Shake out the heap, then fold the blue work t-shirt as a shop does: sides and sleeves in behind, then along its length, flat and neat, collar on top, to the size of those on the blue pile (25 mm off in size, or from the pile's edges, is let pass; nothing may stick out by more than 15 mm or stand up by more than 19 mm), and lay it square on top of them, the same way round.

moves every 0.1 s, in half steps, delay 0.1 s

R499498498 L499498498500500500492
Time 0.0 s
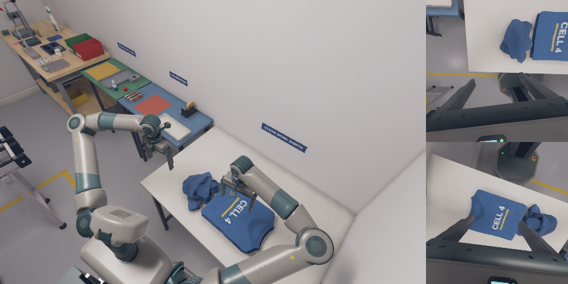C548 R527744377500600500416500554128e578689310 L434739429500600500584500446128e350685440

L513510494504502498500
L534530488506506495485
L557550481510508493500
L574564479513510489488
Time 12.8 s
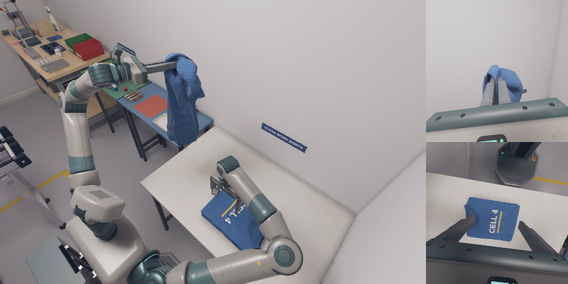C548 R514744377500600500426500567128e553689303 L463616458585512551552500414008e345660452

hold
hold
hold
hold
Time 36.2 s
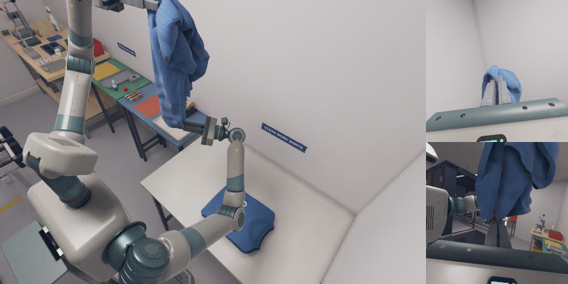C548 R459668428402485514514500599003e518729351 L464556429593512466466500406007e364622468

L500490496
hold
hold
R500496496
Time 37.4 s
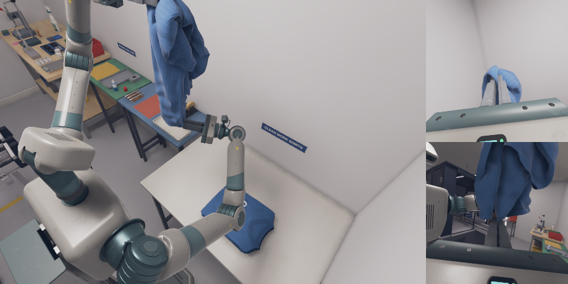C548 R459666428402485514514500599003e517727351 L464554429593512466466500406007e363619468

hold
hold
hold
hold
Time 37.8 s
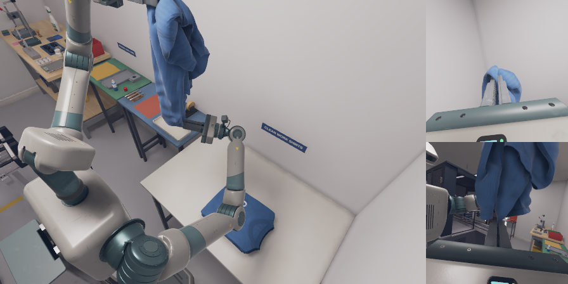C548 R459666428402485514514500599003e517727351 L464554429593512466466500406007e363619468

hold
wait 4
R505492496496502500500 L492506502498498501500
R513484494489504501500 L483514511495496503500
R521476492480506501500 L469526522490494507500
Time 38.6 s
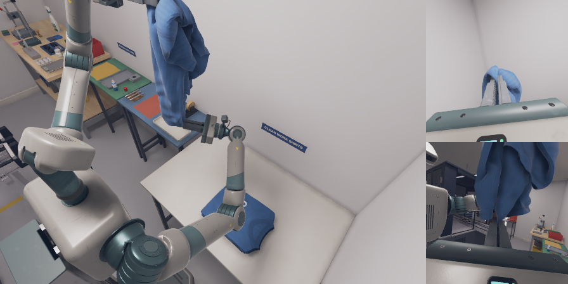C548 R459666428402485514514501599003e518727351 L464554429593512466466499406007e363619468

R525472492474506502500 L459534529487492509500
R530464492468508502500 L451544537482488513500
R533460490463510502500 L448552543480486514500
R536456491460510504500 L445556547478486515500
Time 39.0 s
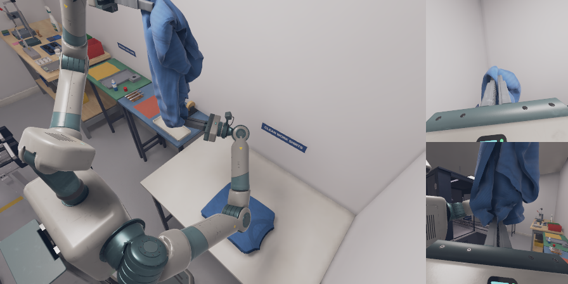C548 R463662428403487520518515597003e523723348 L457560435594514470471491405007e355624470

R536454491459512502500 L444558545478486515500
R533454495457512503500 L448560543477484518500
R531452496459512502500 L451562542477484518500e434532497
R529452495457510503500 L458562536477484518500
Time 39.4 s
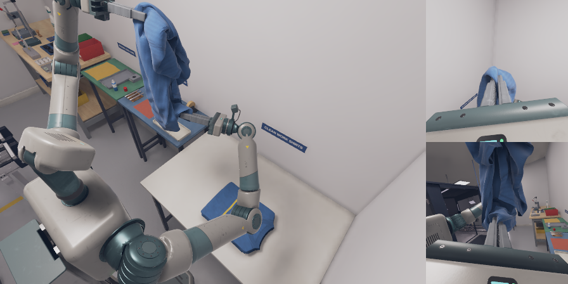C548 R469654427405492529524538589003e532715343 L448570443595519476481476405007e343631471

R527452496457510503500 L462562532477484516500
R523452498457512503500 L471562527477484516500
R522452500459512502500 L480564523477484516500
R519450502459512502500 L488566517477484516500
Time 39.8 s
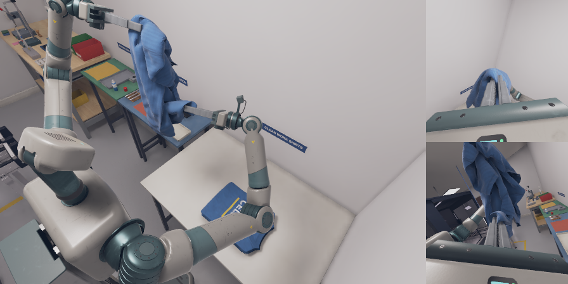C548 R473646427407499536528560575003e540704340 L441582450595525483493461408007e332636469

R517450503459512502500 L491564513477486516500
R513448505460514504500 L495564512477486516500
R510448506461516506500 L495566512476486514500
R508446507462518510500 L495566509476486514500e470520493
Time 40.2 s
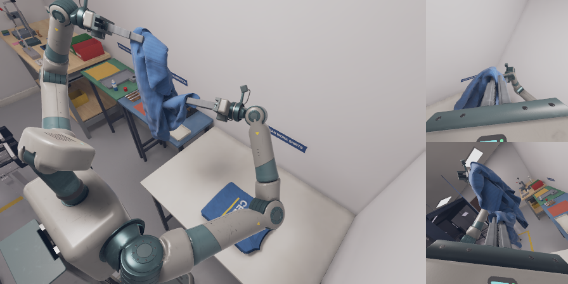C548 R476639428409507541532575558003e546690338 L439592453594531487504450414007e327640469

R506446508463520511500 L495566509473486513500
R507444510463522511500 L497566508473484513500
R505444511465524510500 L497568508473484513500
R503444512465524510500 L497568508476486514500
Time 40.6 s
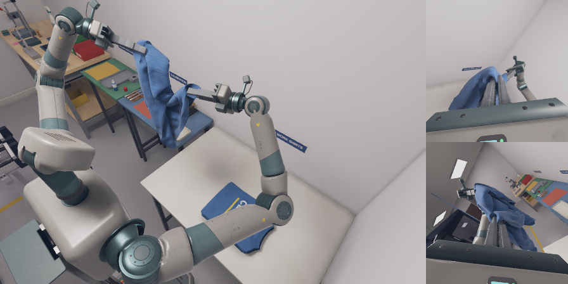C548 R478629431414513549532589533003e550677336 L438605456592537490517437425007e321644467

R502444513465524510500 L497568508476486514500
R500442513463522511500 L499568507476486514500
R498442514463522511500 L499570507475484512500
R496440515463524511500 L498570505475486512500
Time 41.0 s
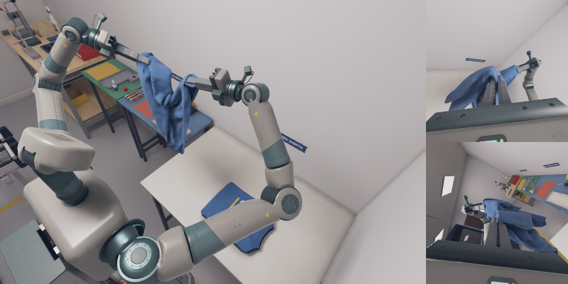C548 R478620434420520557529595508003e551662334 L438617458590543492529428437007e317648466

R494440514465524510500 L498570505473486513500
R492438515465524510500 L500570504474486515500
R490440516465522510500 L500572504474484515500e487514495
R488440517465522510500 L500572504476484514500e486510494
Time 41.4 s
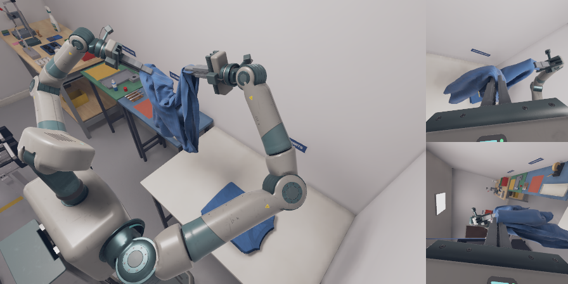C548 R477610437427528562523596484003e550645334 L438630460587548492539422452007e314651465

R486440518465522510500 L500572504475486512500
R484444517469522509500 L501564502478488511500
R485450514470520508500 L501558502480488510500
R487460511477516507500 L502546499485490510500
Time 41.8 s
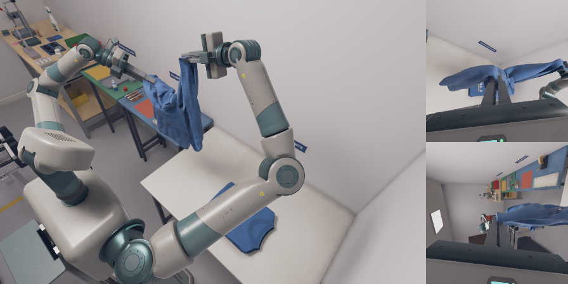C548 R475600441433537564514591461003e544629337 L438643461584553492548419467007e311654463

R490466507483512506500 L504534498487492506540
R495478503 L503520496493496504540
L503508496496498502540
hold
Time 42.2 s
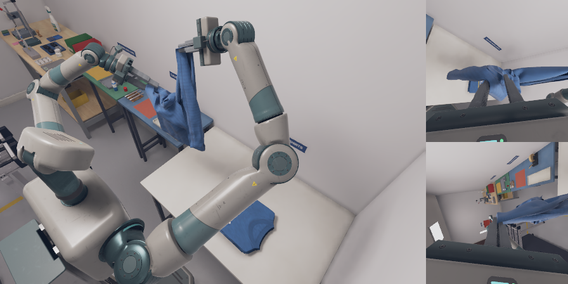C548 R473594443436543564507586450003e538620339 L438650462583556492553418477047e310655463

L500498496
hold
hold
hold
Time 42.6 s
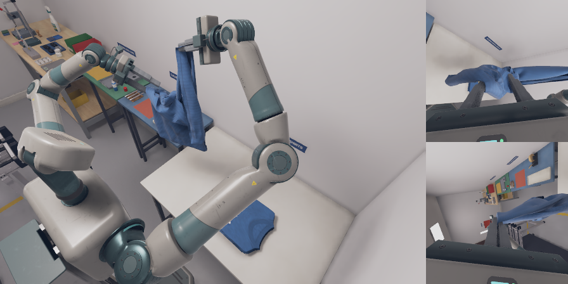C548 R473594444437543564507586450003e538620339 L439650462582556492553419477064e310655463

hold
hold
hold
R501498493
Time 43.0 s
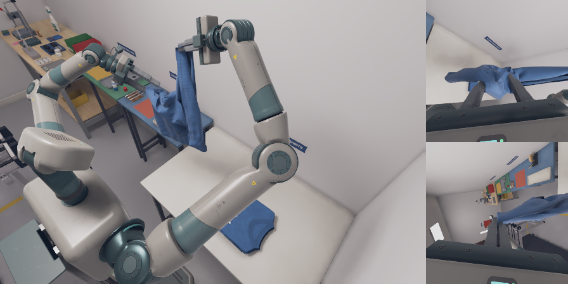C548 R473594444437543564507586450003e538620339 L438650462582556492553419477064e310655463

hold
hold
hold
hold
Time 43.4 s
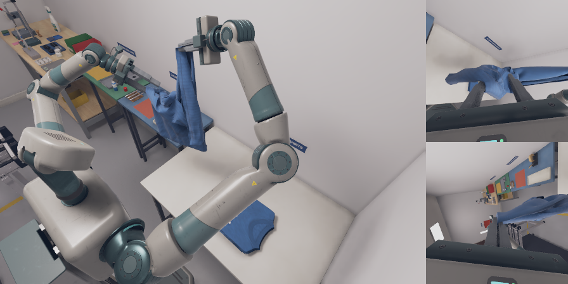C548 R473594443437543564507586450003e538620339 L439650462582556492553419477064e310655463

L487498500494498501500
L471498505487494500503
L451498513478488500500
L435498518472484498500
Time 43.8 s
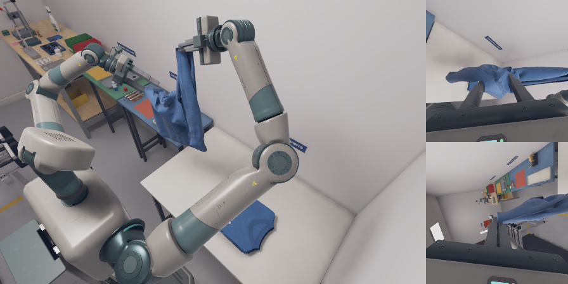C548 R473594443437543564507586450003e538620339 L437650463582556491554418480067e309656462

L424498522466482499500
L422498523462480499505
L425500524460480500500
L432504524460478500503
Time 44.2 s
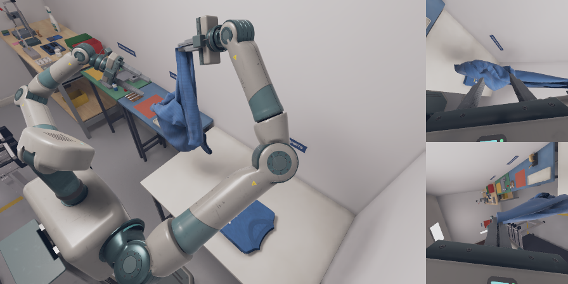C548 R472594443437543564507586450003e538620339 L425650467584553489554416502072e298658455

L441504520460478500500
L449506518460480500500
L460504513460482500500
L469506510458484501500
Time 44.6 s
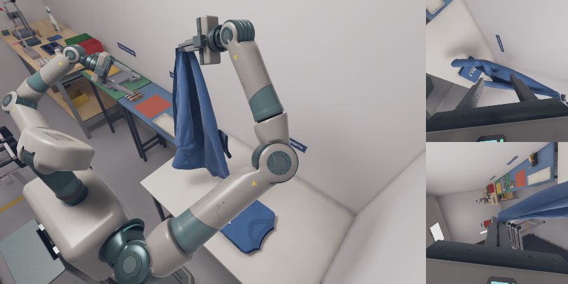C548 R473594443437543564507586450003e538620339 L414651471586550487551419529075e289660448

L478508506457488499500
L484512503454492498497
L486516503454496498500
L487520502454496498500
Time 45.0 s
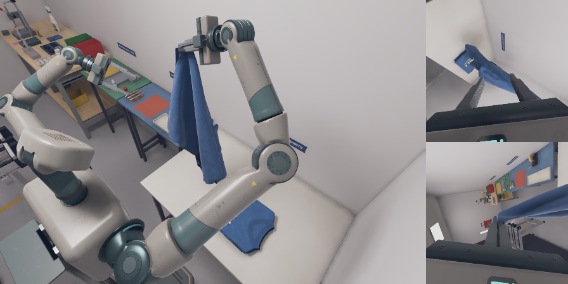C548 R473594443437543564507586450003e538620339 L409653473587545482547430553072e286661444

L487524502456496497500
L489528501456496497497
L490530503454496498500
L492534502454496498500
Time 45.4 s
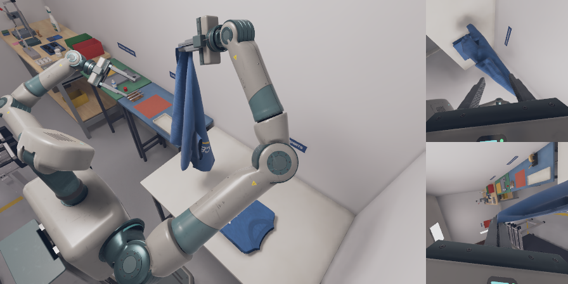C548 R473594443437543564507586450003e538620339 L407657474589537473545446571069e284661442

L495538503454496498500
L497540504454496498497
L498544505454498498500
L500546504456498497500
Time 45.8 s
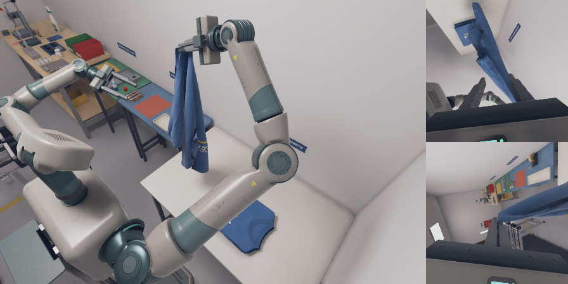C548 R473594443437543564507586450003e538620339 L406664475590527466542467584066e283662441

L503546505458496496500
L504544505461496497500
L504536505466496499500
L504528503475498499497
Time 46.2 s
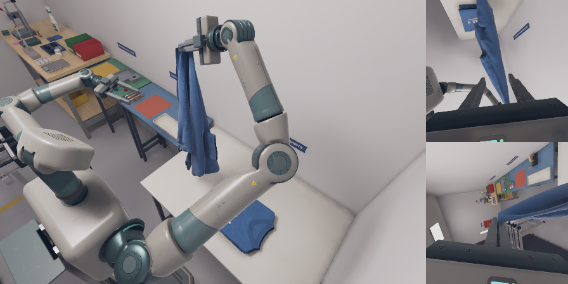C548 R473594443437543564507586450003e538620339 L406672477591515462540489591066e284663442

L503516501
L501508497493500499500
hold
L500498496
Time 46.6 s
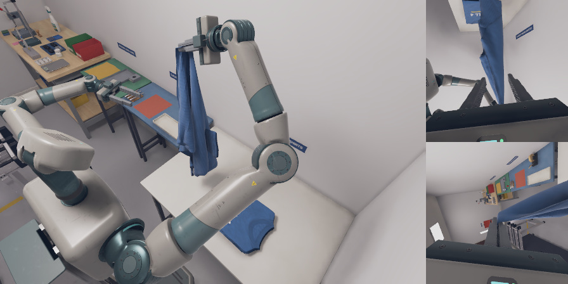C548 R473594443437543564507586450003e538620339 L406676478592510461539499592063e285663443

hold
hold
hold
hold
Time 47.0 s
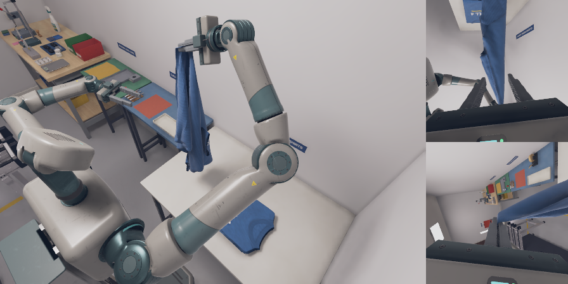C548 R473594443437543564507586450003e538620339 L406676478592509461539500592063e285663443

hold
hold
L502496495
hold
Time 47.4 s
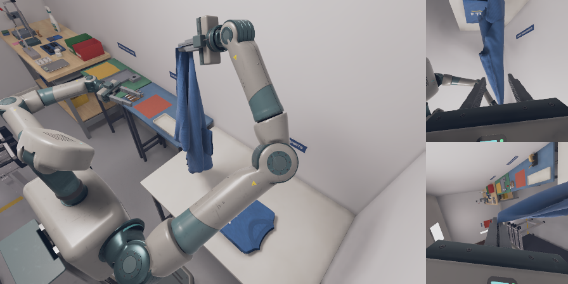C548 R473594443437543564507586450003e538620339 L406676478592510461539500592063e285663443

hold
hold
hold
hold
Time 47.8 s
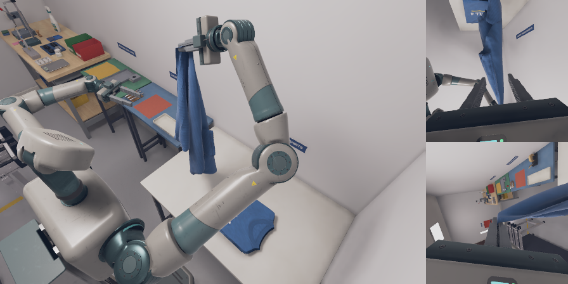C548 R473594443437543564507586450003e538620339 L407676478592510461539500592063e285663443

hold
hold
hold
hold
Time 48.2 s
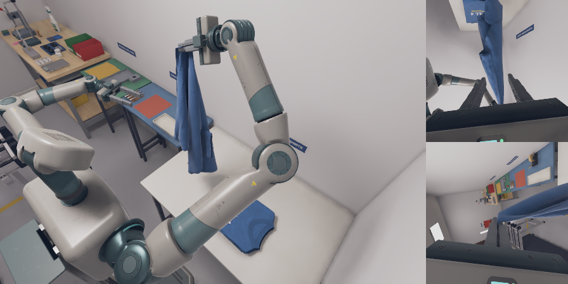C548 R473594443437543564507586450003e538620339 L407676478592510461539500592063e285663443

hold
hold
hold
hold
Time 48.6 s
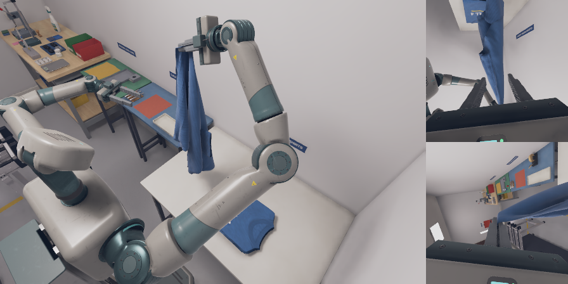C548 R473594443437543564507586450003e538620339 L407676478592510461539500592063e285663443

hold
hold
hold
hold
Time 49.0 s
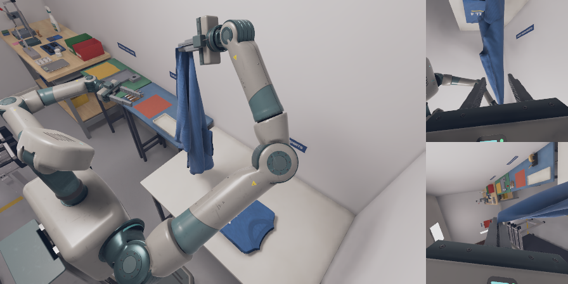C548 R473594443437543564507586450003e538620339 L407676478592510461539500592063e285663443

hold
hold
hold
hold
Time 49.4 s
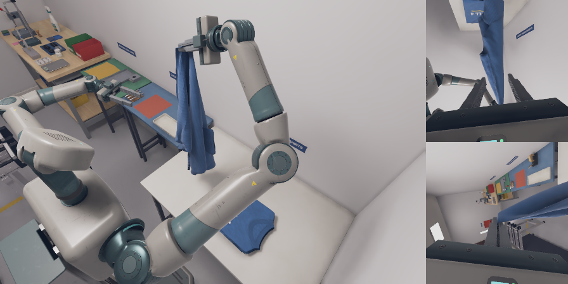C548 R473594443437543564507586450003e538620339 L407676478592510461539500592063e285663443

hold
hold
hold
hold
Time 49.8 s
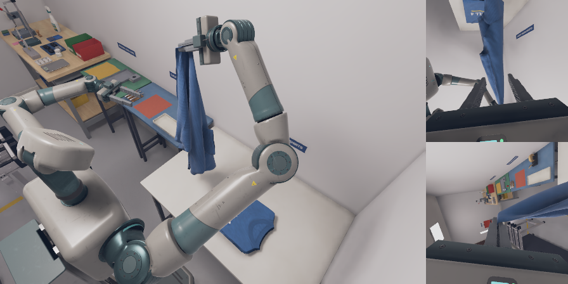C548 R473594443437543564507586450003e538620339 L407676478592510461539500592063e285663443

hold
hold
hold
hold
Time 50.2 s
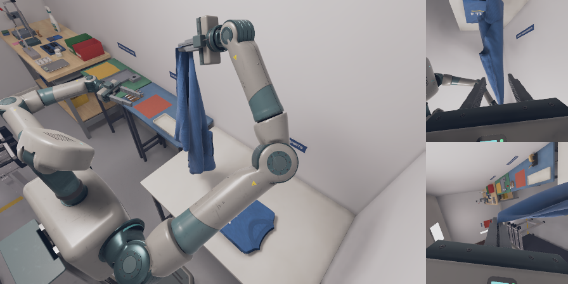C548 R473594443437543564507586450003e538620339 L407676478592510461539500592063e285663443

hold
hold
hold
hold
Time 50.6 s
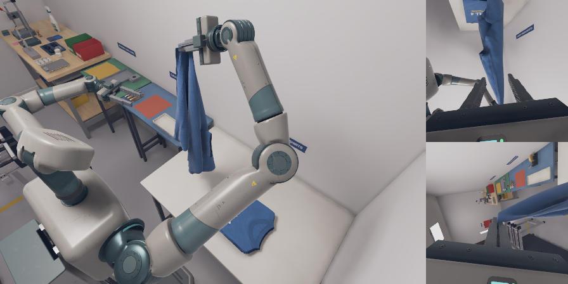C548 R473594443437543564507586450003e538620339 L407676478592510461539500592063e285663443

hold
hold
hold
hold
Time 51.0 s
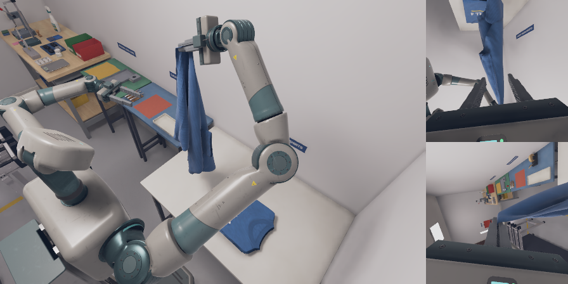C548 R473594443437543564507586450003e538620339 L407676478592510461539500592063e285663443

hold
hold
hold
hold
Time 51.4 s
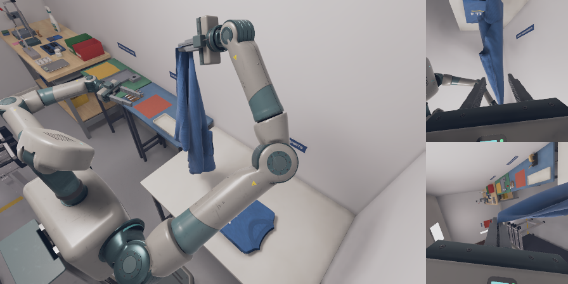C548 R473594443437543564507586450003e538620339 L407676478592510461539500592063e285663443

hold
hold
hold
hold
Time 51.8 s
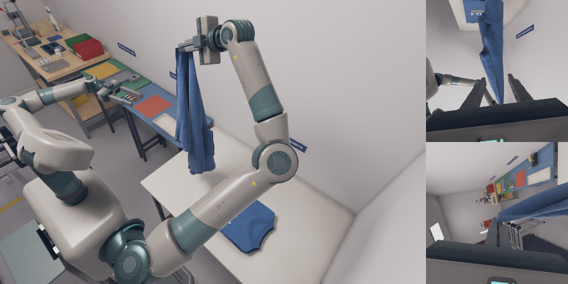C548 R473594443437543564507586450003e538620339 L407676478592510461539500592063e285663443

hold
hold
hold
hold
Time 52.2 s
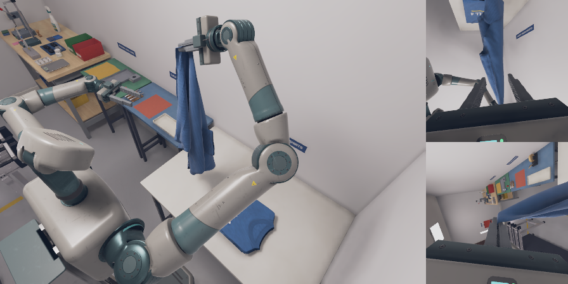C548 R473594443437543564507586450003e538620339 L407676478592510461539500592063e285663443

hold
hold
hold
hold
